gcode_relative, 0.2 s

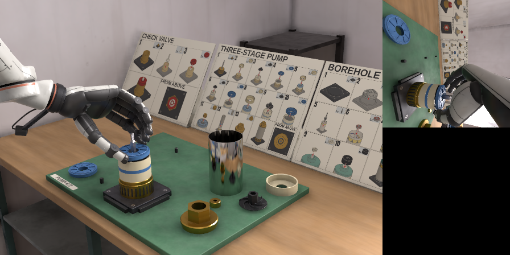R 563 134 150, 32 -67 -67, 93 36 8, 68, tips 21 20 177, 30 112 178, 6 105 178, -18 102 173, -39 106 155. Base. Camera -61 -712 594, 65 67 -36, 71 -71 -4

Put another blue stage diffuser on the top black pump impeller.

G91 G1 X-0.2 Y-0.8 Z-5.0 A0.0 B0.0 C0.0 S52.3
